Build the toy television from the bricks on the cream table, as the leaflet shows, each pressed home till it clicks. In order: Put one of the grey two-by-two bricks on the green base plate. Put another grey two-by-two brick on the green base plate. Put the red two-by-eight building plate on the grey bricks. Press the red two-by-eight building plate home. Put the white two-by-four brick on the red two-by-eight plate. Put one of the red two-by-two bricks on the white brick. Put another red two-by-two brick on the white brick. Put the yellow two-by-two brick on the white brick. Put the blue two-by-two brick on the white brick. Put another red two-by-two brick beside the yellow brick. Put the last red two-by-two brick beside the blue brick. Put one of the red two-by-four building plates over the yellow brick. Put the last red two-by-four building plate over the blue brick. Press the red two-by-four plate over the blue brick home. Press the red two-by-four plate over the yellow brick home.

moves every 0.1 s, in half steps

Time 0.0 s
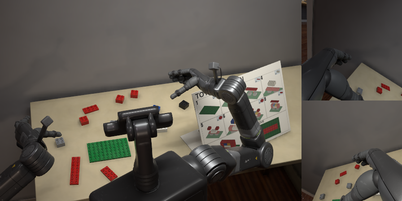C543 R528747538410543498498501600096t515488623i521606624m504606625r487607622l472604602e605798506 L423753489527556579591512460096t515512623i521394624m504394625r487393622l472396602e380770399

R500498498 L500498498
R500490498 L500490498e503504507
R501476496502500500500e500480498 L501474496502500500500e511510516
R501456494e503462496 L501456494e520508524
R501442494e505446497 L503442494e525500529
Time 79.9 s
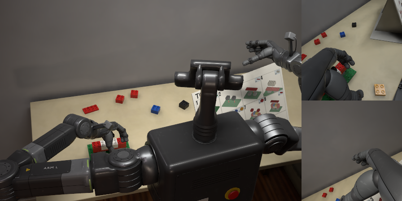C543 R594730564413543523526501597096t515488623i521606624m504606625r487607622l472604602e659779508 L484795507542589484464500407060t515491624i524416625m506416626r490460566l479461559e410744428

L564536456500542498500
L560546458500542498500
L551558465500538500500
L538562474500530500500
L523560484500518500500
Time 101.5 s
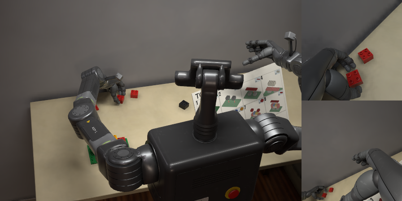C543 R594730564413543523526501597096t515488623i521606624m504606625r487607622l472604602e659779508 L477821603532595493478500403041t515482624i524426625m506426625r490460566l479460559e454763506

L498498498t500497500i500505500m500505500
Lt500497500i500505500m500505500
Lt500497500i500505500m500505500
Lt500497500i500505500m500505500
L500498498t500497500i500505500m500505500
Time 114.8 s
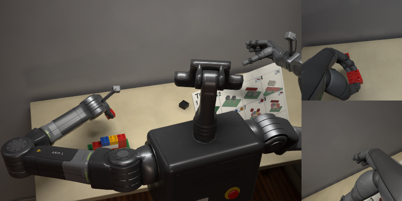C543 R594730564413543523526501597096t515488623i521606624m504606625r487607622l472604602e659780508 L469797552542588524548501412025t515474624i523434625m508434625r490458556l478458551e412752455

L457502406498540500500
L459504407500534498500
L464508417500522498500
L471512428500512500500
L479514448m497523489r500499500
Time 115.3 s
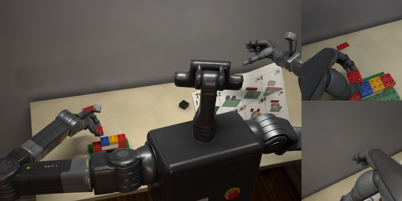C543 R594730564413543523526501597096t515488623i521606624m504606625r487607622l472604602e659780508 L460799530546588513526501403025t515474624i523434625m508434625r490458556l478458551e410745430

L487514467
L493510485
L498504496m504519491
hold
L500500502
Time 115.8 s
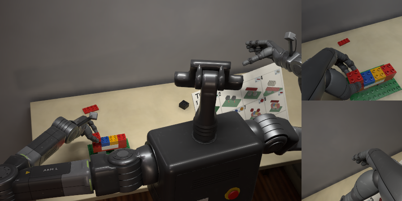C543 R594730564413543523526501597096t515488623i521606624m504606625r487607622l472604602e659780508 L458801526546588513525501403024t518474624i523433625m503437624r490457556l478458551e410744425

Lt501459481
hold
L500500502
hold
L500500502
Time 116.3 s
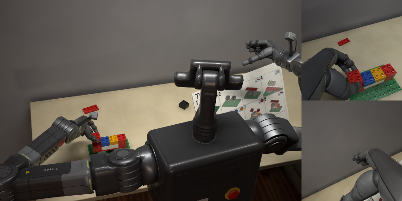C543 R594730564413543523526501597096t515488623i521606624m504606625r487607622l472604602e659780508 L458801526546588513525501403024t516474624i523433625m503436625r490457556l478458551e410745425

L500500502
Lt501459481m502520490
hold
hold
L500504498502504502500
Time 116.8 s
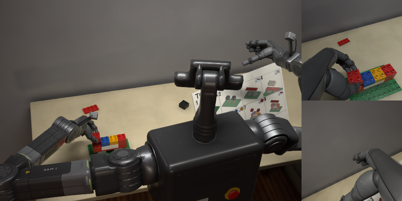C543 R594730564413543523526501597096t515488623i521606624m504606625r487607622l472604602e659780508 L458801526546588513525501403025t514474624i523434625m506433625r490457556l478458551e410745426

L500510496507508505500
L502520496507508505500
L502526498
L502522502t504460482m499524489
L502518502
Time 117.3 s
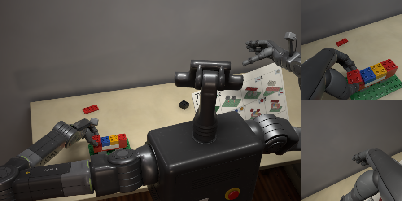C543 R594729563413543523526500597096t515488623i521606624m504606625r487607622l472604602e659779508 L458805526544588514521505402025t512474624i523435625m509433626r490457556l478458551e410745425

L502516500
L500512500
L500510500t508459482i498519493m494525488
L500512498
L500516498t510459481
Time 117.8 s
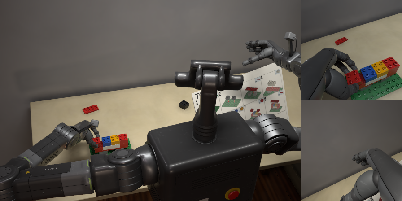C543 R594730564413543523526501597096t515488623i521606624m504606625r487607622l472604602e659780508 L459807526544588514521505402025t512475624i524435625m500435625r490457556l478458551e410746426

L502518498m505522490
L504524498
L506530495
L506530495
hold
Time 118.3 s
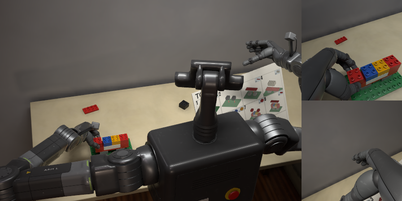C543 R594730563413543523526500597096t515488623i521606624m504606625r487607622l472604602e659780508 L459808526544588515521506402025t517474624i526434625m507435625r490457556l478458551e410747426

hold
L500512498
L500502500
L498492500
L498486500
L500486502
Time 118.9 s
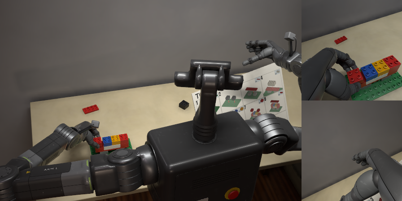C543 R594730564413543523526501597096t515488623i521606624m504606625r487607622l472604602e659780508 L459807526544589514521504402025t516474624i526434625m507435626r490457556l478458551e410746426

L504492504
hold
hold
hold
L504502500499496506500
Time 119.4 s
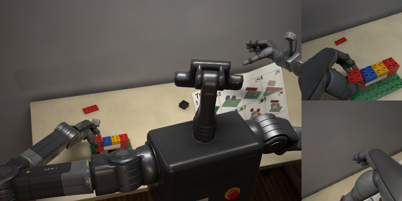C543 R594730564413543523526501597096t515488623i521606624m504606625r487607622l472604602e659779508 L460806526544589514521505402025t516474624i526434625m507435626r490457556l478458551e410746427

L506504499499494510500
L506504499499494508500
Le499494506
L500504500
L500502502t505458480m498522489
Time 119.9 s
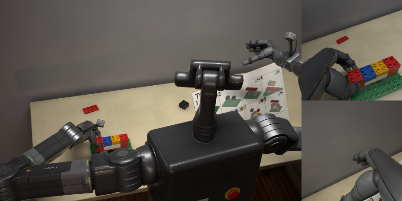C543 R594730564413543523526501597096t515488623i521606624m504606625r487607622l472604602e659779508 L460807526540591514524505403025t516474624i526434625m507435626r490457556l478458551e410746428

L500506502
L500506500
L500510500
L502516498
L502524498
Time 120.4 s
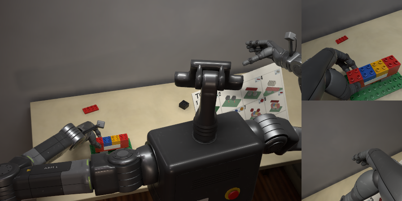C543 R594730563413543523526501597096t515488623i521606624m504606625r487607622l472604602e659779508 L460809526540591515524505403025t516474624i525434625m504435625r490457556l478458551e410747428

L504528496
hold
hold
L502522498
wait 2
L502516498t501477493i497511497m501511496
L502512498t499500500i500501500m500501500
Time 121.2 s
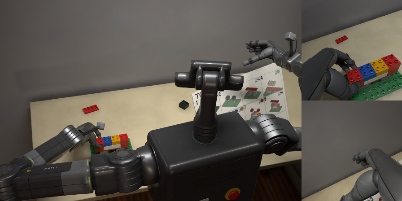C543 R594730563413543523526500597096t515488623i521606624m504606625r487607622l472604602e659780508 L460809526540590516524506403025t517474624i525434625m505435625r490457556l478458551e410747428

L500506500t500501500i500499500m500499500
L500500500t500501500i501499500m499499500
Lt500501500i500498500m499499500
L500492500t500502500i500498500m500498500
L500482500t500507500i499492500m501492500r500502503l500501501
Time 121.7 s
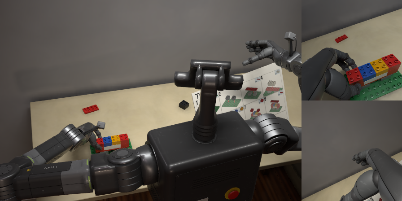C543 R594730564413543523526501597096t515488623i521606624m504606625r487607622l472604602e659779508 L461809526540591514524505403032t516478624i525431625m504432626r490457556l478458551e410747429

L498470502t499511500i499488500m501488500r500503504l501503503
L498462502t499508500i499491500m501490500r500502507l500502505
L500464500i499496500l500501504
L500476500m501499499r500500504l500500503
hold
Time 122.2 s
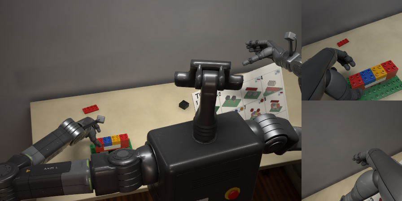C543 R594730564413543523526501597096t515488623i521606624m504606625r487607622l472604602e659779508 L461802526540591514524505403053t515487624i524420625m506420625r490460564l478461557e410745427

Lt500499500m501500500r500500502l501500502
hold
L500500500l500500502
Lt500501500i500499500m500501500l500500501
Lt500506501i498493501m499511495
Lt500515501i495483501m498526481
Lt500521499i494481499m499532463
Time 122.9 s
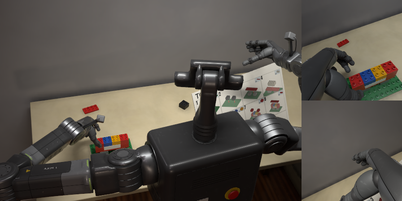C543 R594730564413543523526501597096t515488623i521606624m504606625r487607622l472604602e659779508 L461802526540591514524505403057t515494625i522410627m505434618r490460566l479461559e410745427

Lt500518498i494484497m501521459
Lm501509472
hold
Lm500501496
hold
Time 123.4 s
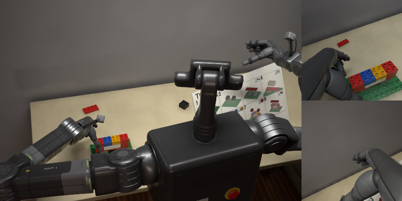C543 R594730564413543523526501597096t515488623i521606624m504606625r487607622l472604602e659779508 L461802526540591514524505403072t515512623i516394624m506456575r490460566l479461559e410745427

L497494508t500495501i499505501
L494484525t500490502i499511502
L488480549498498504500t500487501i500512501
L485482574495494509500t500489498i500513495
L481490594493490515500t500490494i500511490
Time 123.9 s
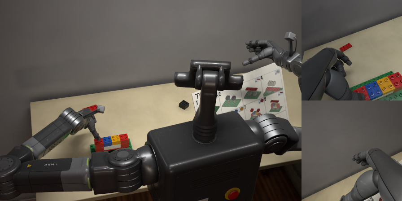C543 R594730563413543523526501597096t515488623i521606624m504606625r487607622l472604602e659779508 L458799536536592513526504404047t515496624i515413622m506456575r490460566l479461559e410746434

L478498606490488519500t500490487i501512483e506508614
L476504611490486523500t500490485i501510488e515506621
L476508613488486525500t501490488i501503493e523502622
L476514611488486525500t500495494i500503498e533506621
L476518611488486525500t500497498e543504619
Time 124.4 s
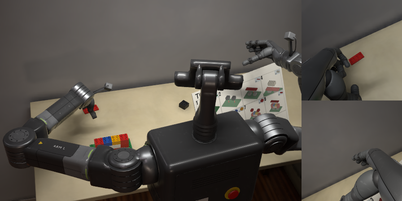C543 R594730564413543523526501597096t515488623i521606624m504606625r487607622l472604602e659779508 L452801562518598507536500407027t516482607i516424607m506456575r490460566l479461559e414748463

L478526606490484523500i501504500m500500499e551506614
L479532600492486523500t500497499i501505499m501500497r500500498l500499498e558508607
L480538588492488521500t500499500i500499500m501500500r500500501l501500500e559512591
L483540574493490517500m500500501r500500501l500500501e555514575
L487546551497492510500
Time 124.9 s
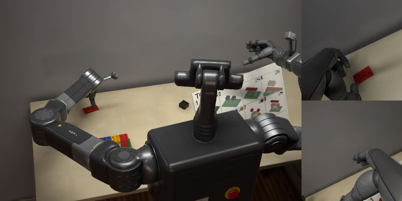C543 R594730564413543523526501597096t515488623i521606624m504606625r487607622l472604602e659779508 L447810584502600500545499411024t516480606i517425607m506456574r490460566l479461559e427750487

L491544531499496506500t500501500
L493532515
L496516504
hold
hold
hold
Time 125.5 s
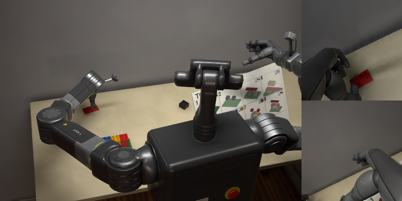C543 R594730564413543523526501597096t515488623i521606624m504606625r487607622l472604602e659779508 L446815587500600500546500411025t516481606i516425607m506456574r490460566l478461560e431753491

hold
hold
L498498496
L497498494
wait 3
L498514498
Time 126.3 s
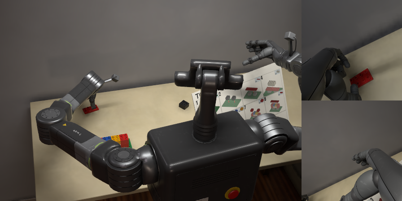C543 R594730564413543523526501597096t515488623i521606624m504606625r487607622l472604602e659780508 L446815587500600500546500411025t516481606i516425607m506456574r490460566l478461560e431753491

L500530498
L500546498
L500548500
L498542498
L500530498
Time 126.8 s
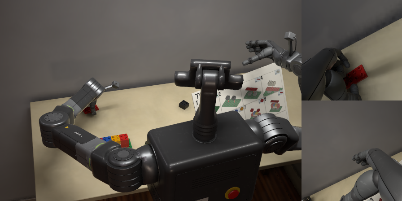C543 R594730564413543523526501597096t515488623i521606624m504606625r487607622l472604602e659780508 L446825587500600499546499411025t516481606i516425607m506456574r490460566l478461560e433758491

hold
L500504498
hold
hold
Lt501495500i500504501
hold
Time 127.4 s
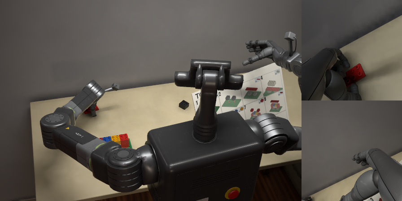C543 R594730564413543523526501597096t515488623i521606624m504606625r487607622l472604602e659780508 L446827587500600500546500411022t516479606i517427607m506456574r490460566l478461560e433759491

L500502498500500500500i501504501
Li500504501
Li500504501
L500502496t500498500i500505500
Lt500497500i500505500
